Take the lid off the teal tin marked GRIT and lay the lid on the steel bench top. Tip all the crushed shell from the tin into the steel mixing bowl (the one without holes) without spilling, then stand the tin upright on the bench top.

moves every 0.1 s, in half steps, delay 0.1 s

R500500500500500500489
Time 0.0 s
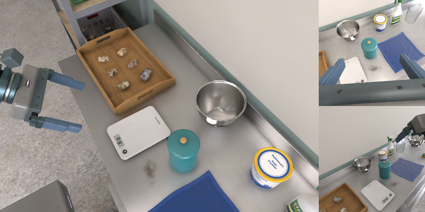C554 R451610329577564507513496401110e382591243

R506506501499500502500
R516516503500500504489
R534532507500500509500
R554550512499500515489
R575570515500500520500
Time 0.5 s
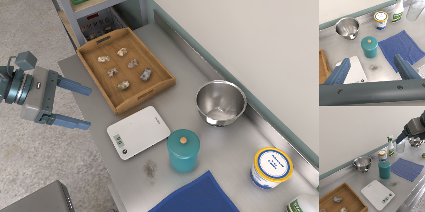C554 R455614330574567507513496401077e383590244

R588584519500500524489
R593590519499500526500
R594590520499500526489
R596590521499500526500
R596588521500500524500
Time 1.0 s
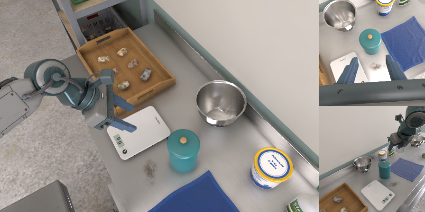C554 R478636335557582506513498401055e391587259

R588584519501500522500
R578574517500500520500
R560556513499500515500
R540538508499500511500
R521520503499500506500
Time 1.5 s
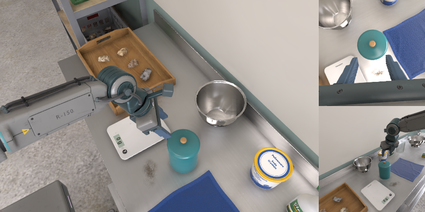C554 R497655340541591505513500401055e404589282

hold
hold
hold
R500500500502500501496
R504508502
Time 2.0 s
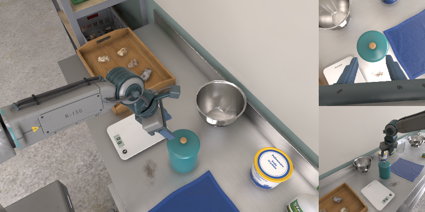C554 R499656340539592505513500401052e407590285

R508516502500500500495
R515532501
R522544501
R527558499
R530564501
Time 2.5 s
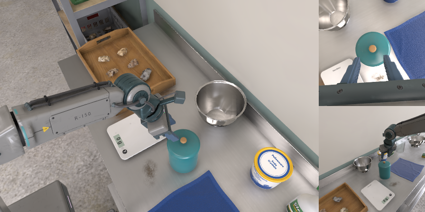C554 R502663340539592505513500401046e409590287

R530564503
R526556501
R519544502
R513532501
R508520502
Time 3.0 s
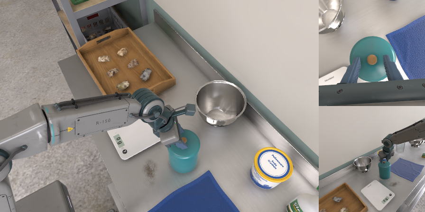C554 R509678341539592505513500401046e415594294

R504512500
hold
hold
R500500500
hold
R500500500500500500460
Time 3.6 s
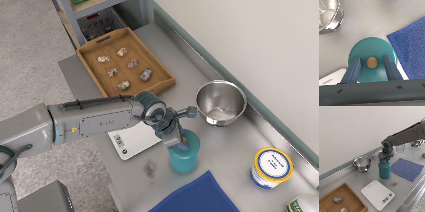C554 R510680341539592505513500401046e417594295

R500500500500500500460
R500500500500500500469
hold
hold
hold
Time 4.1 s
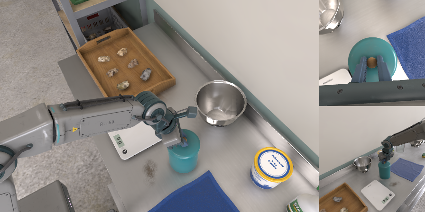C554 R510680341539592505513500401019e417594296

R500490500
R500480500
R500468500
R500464500
R500466500
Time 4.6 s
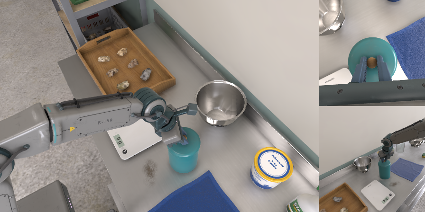C554 R510675341539592505513500401019e416594295

R500474500
R500484500
hold
hold
hold
R489500495500502500500
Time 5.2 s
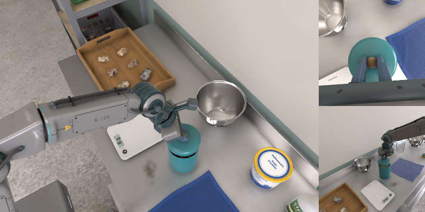C554 R510671341539592505513500401019e415593293

R475500488500506500500
R449498476500510500500
R429496467500516500500
R408498457500520500500
R400504450500522500500
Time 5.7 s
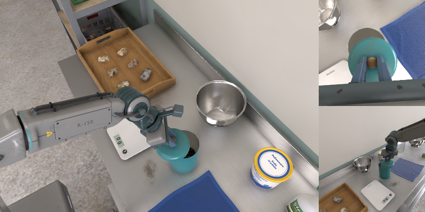C554 R498671336540592502504500400019e409590287

R404522455499524502500
R419544462499524502500
R436572472499522502500
R449594476500520500500
R461606479500520500500
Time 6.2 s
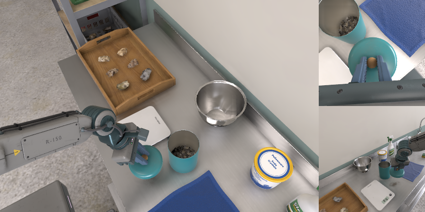C554 R477682326540592494485500401019e399587274

R466608484499518502500
R470598488501516503500
R476582489502512501500
R486558493500508500500e510510545
R493538497
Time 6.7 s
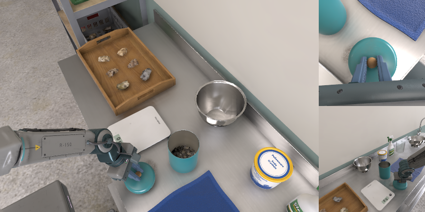C554 R470706322538592489471500404019e404589285

R497520501
R501510498
R501504498
hold
hold
R500502500500500500527
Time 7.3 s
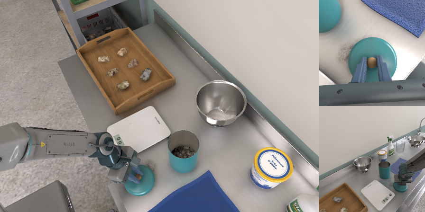C554 R469710322538592488470500405019e404590290

hold
hold
hold
R500494500500500500517
R500486500
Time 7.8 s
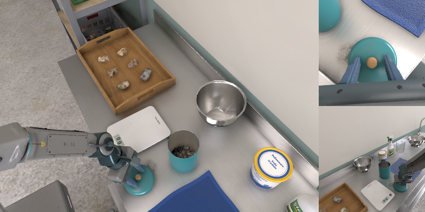C554 R469710322538592488470500405046e404590290

R502474501501500498511
R505462503500500496500
R511456510497498488509
R520456518495494478500
R531462528493492468510
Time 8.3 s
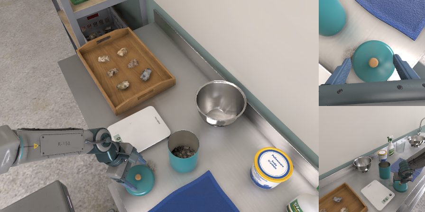C554 R470703323542590488471500404083e402589285

R539474534491490458500
R543482540489490453510
R546486544489488448500
R546486544489488448507
R546486544489488448500
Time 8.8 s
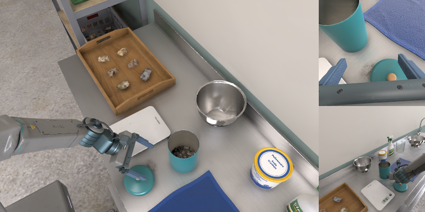C554 R480696332572568486479502402103e401591294

R540486541490488451500
R534486536492490456500
R525488527495492469500
R517492519497494479500
R510496511499496488500
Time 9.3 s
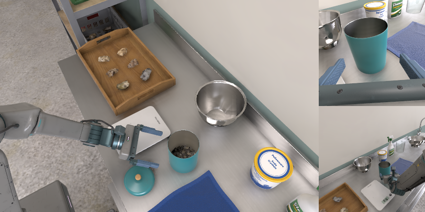C554 R490693341593535490489500401110e401599313

hold
hold
hold
hold
R507502499498500499500
R515504496
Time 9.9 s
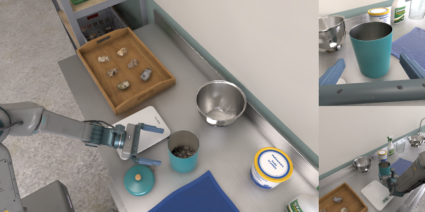C554 R491692343595530491491500400110e401601316

R527508495
R537510493
R548514492
R554516492
R556516493
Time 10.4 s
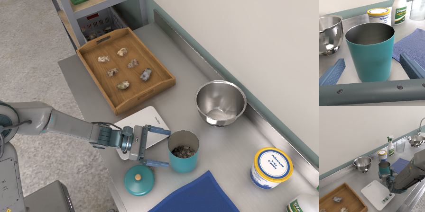C554 R498695342595529491491500400110e405603319

R554516494e526522525
R546514495
R537512497
R527508495
R519504498
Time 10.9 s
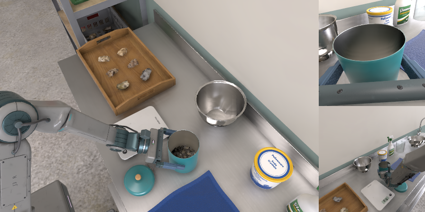C554 R511699341595529491491500400110e411608325

R509502500
hold
hold
hold
R500500500500500500460
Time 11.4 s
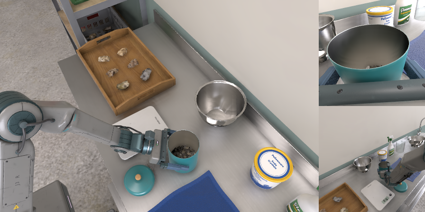C554 R514699340595529491491500400110e413609326

R500500500500500500460
R500500500500500500460
R500500500500500500490
R500500500500500500490
R500500500500500500490
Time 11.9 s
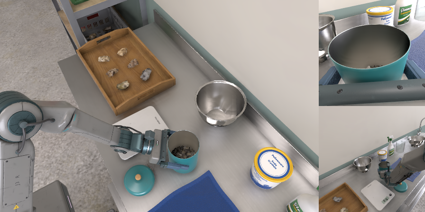C554 R514699340595529491491500400104e413609326

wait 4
R500490500
R500478500
R507458499498498499500
R517440501494496499500
R534422507486492498500
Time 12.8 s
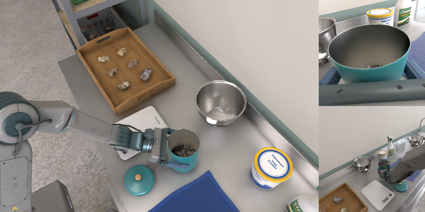C554 R514695340595529491491499400104e412607323

R549414512478486496500
R568418515469480494500
R585428516463478494500
R595444518461476495500
R601460521459476494500
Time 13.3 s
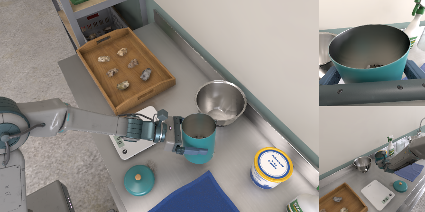C554 R528676343597525498504477403104e413603316

R602474522459476494500e547536527
R604482523461476495500e553540527
R594486520464478496500
R581486516469482496500
R557490511478486496500
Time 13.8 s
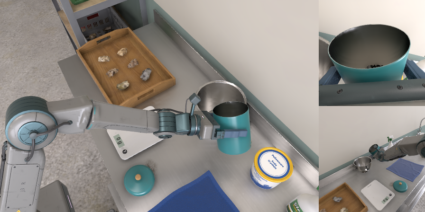C554 R554669349597523510521445419104e425611321

R534494507486492498500
R514498502494496499500
hold
hold
R500498500
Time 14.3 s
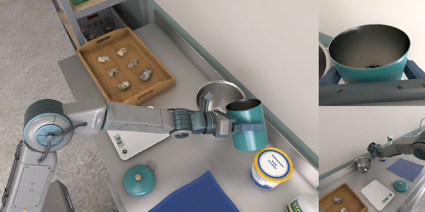C554 R563668351596523514525436428104e431614321

hold
hold
R499498502495498497500
R497496505488498497500
R496496514480496495500
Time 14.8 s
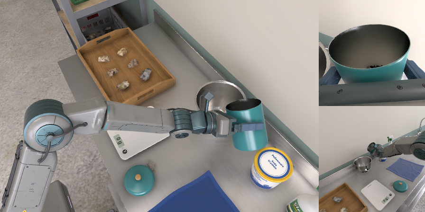C554 R563668351596522514525435428104e431614322

R495494520472494493500
R495494524463492489500
R496494527457492488500
R495494529455492488500
R495494529455492488500
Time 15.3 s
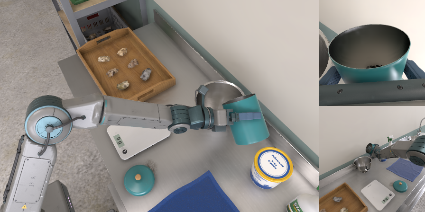C554 R562667356597520513524417449104e428618329

R494496526455492488500
R493498525454492489500
R493498525454492489500
R493498525454492489500
R495500524455492488500
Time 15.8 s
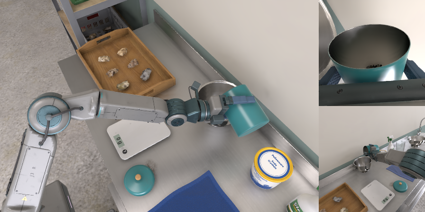C554 R561667363598516513517402488104e422627339

R493500523457494488500
R494500522459496489500
R492498521463496489500
R494498517465496490500
R495498515468496492500
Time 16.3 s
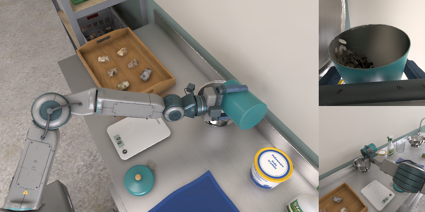C554 R559667369598511514507404526104e418637347

R495496515470496493500
R495496515474498494500
R495496515475498493500
R495496515475498493500
R494492513475498493500
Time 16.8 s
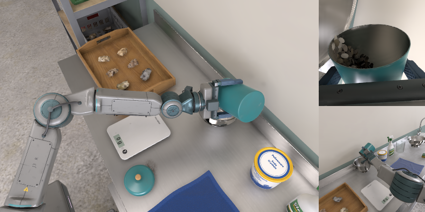C554 R558667373599509514501413549104e415644352

R493490514474498494500e492512507
R493492514474498494500e493510506
R493490514475498493500
R494490513478498494500
R494492513482498496500
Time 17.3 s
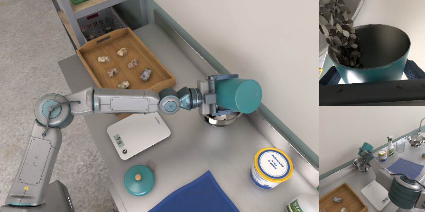C554 R557665377599506514495427568104e413648354

R497494507486500496500
R498498504490500498500
R499498502
hold
hold
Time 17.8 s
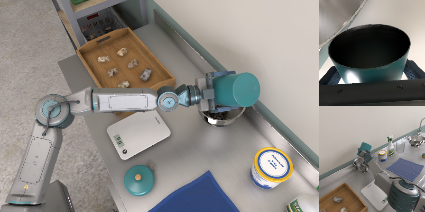C554 R556664379599505514493435576104e412651355

R500500500
hold
hold
R501498494508500502500
R502500490516502503500
